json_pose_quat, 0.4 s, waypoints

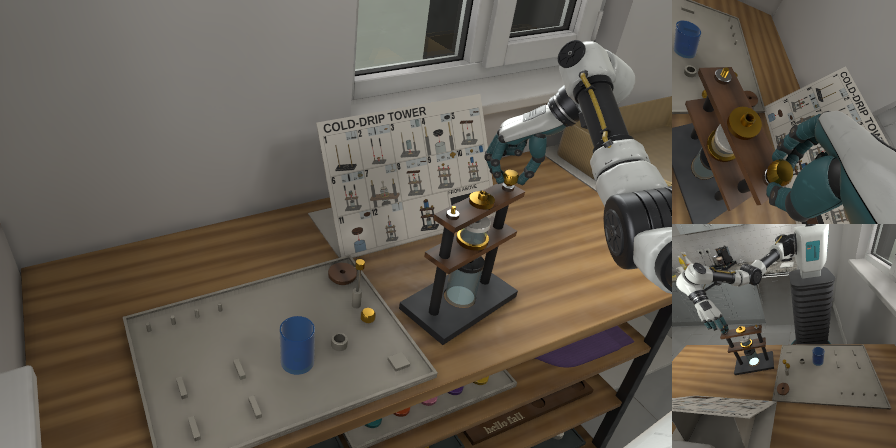R 583 -498 277, 0 0 -100, 76 65 0, 21, tips 15 29 124, 24 65 125, 6 65 124, -10 40 63, -21 39 57. Base. Camera 11 274 825, 66 -45 -60, -54 -84 4
{"arm": {"position": [0.583, -0.498, 0.277], "rotation": [0.003, -0.421, -0.907, -0.001], "gripper": 0.021, "thumb": [0.015, 0.029, 0.124], "index": [0.024, 0.065, 0.125], "middle": [0.006, 0.065, 0.124], "ring": [-0.010, 0.040, 0.063], "little": [-0.021, 0.039, 0.057]}, "base": [0.000, 0.000, 0.000]}

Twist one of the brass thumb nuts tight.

{"arm": {"position": [0.583, -0.499, 0.278], "rotation": [0.003, -0.456, -0.890, -0.001], "gripper": 0.007, "thumb": [0.015, 0.035, 0.123], "index": [0.024, 0.061, 0.124], "middle": [0.006, 0.064, 0.124], "ring": [-0.010, 0.041, 0.058], "little": [-0.021, 0.040, 0.053]}, "base": [0.000, 0.000, 0.001]}
